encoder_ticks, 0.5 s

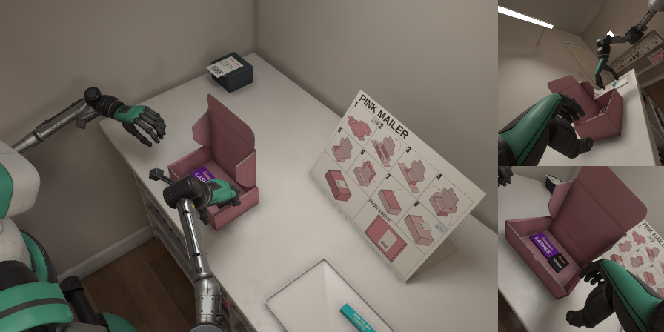R joints 87 41 -76 113 53 -76 53, 534 -49 908, 1 -1 -100, 95 32 1, 65, tips 15 7 125, 21 87 125, 4 87 125, -13 88 122, -27 88 109. L joints 20 51 2 92 126 -68 -73, 523 276 908, 29 -63 -72, -31 65 -69, 41, tips 15 -19 125, 21 -75 126, 4 -75 125, -12 -76 122, -28 -78 109. Torso joints 191. Base. Camera 227 -647 1820, 38 55 -75, 81 -59 -2
3042,2513,1189,3333,2647,1185,2648,65,15,7,125,21,87,125,4,87,125,-13,88,122,-27,88,109,2274,2627,2075,3091,3481,1276,1217,41,15,-19,125,21,-75,126,4,-75,125,-12,-76,122,-28,-78,109,191,0,0,2048

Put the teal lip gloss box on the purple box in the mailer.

3021,2722,1223,3307,2779,1310,2422,61,15,9,125,21,85,125,4,85,125,-13,85,122,-28,87,109,2275,2628,2075,3092,3481,1276,1218,42,15,-19,125,21,-75,125,4,-75,125,-12,-75,122,-28,-78,109,190,0,0,2048
